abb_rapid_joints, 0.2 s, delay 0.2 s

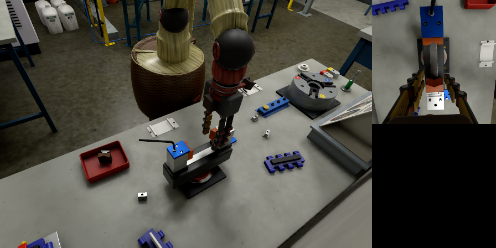R joints 37 16 20 89 0 56 71, 501 -361 182, 0 0 -100, -95 32 0, 49. Torso joints 207. Camera 684 -769 692, -39 56 -73, 78 63 7
MoveAbsJ [37.5,15.6,20.1,88.7,-0.3,55.6,71.1], vmax, fine, tool0;
g_MoveTo 48.7;
Set_torso [206.9];

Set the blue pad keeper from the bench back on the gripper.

MoveAbsJ [37.1,14.1,18.9,88.6,-0.2,58.3,71.5], vmax, fine, tool0;
g_MoveTo 56.9;
